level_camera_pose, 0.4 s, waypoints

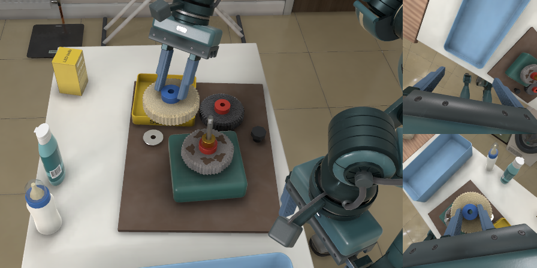R -26 577 589, -23 85 -47, -90 0 44, 35. L 169 551 278, 0 100 0, -42 0 91, 110. Base. Camera 804, 3 76 64, 100 -5 0
R494644397477585453410500544035 L542638319500600500458500591110 B500500500

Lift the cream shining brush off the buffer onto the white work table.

R465668408469585458419499559031
